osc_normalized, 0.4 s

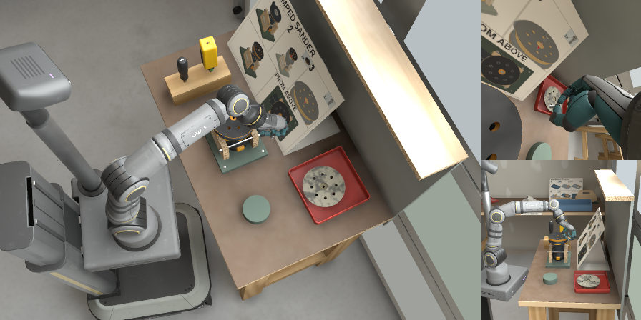R 481 127 190, -2 -18 -98, 99 -13 1, 1, tips 15 28 91, 15 46 92, 5 37 56. Base. Camera 290 -395 1586, 6 32 -95, 99 -16 1

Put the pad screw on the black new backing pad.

[-0.372, 0.305, 0.111, 0.049, -0.001, -0.036, 1.00, 0.000, 0.000, 0.000, 0.000, 0.000, 0.000, 0.000, 0.000, 0.000, 0.000, 0.000, 0.000]
